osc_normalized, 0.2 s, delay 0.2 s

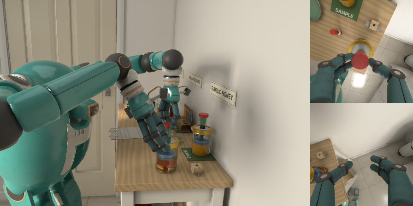R 514 -246 216, 57 0 -82, 0 -100 0, 42, tips 0 -30 146, 12 29 147, -12 29 146. L 489 0 189, 0 2 -100, 61 -80 -1, 31, tips 0 23 144, 12 -25 146, -12 -26 146. Base. Camera 608 -835 466, -20 95 -23, 98 22 4

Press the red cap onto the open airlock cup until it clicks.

[0.000, 0.000, 0.000, 0.000, 0.000, 0.000, 0.34, 0.000, 0.000, 0.000, 0.000, 0.000, 0.000, 0.000, 0.000, 0.000, 0.000, 0.000, 0.000, 0.000, 0.000, 0.000, 0.42, 0.000, 0.046, 0.011, 0.000, -0.041, 0.008, 0.000, -0.041, 0.008, 0.000, 0.000, 0.000]
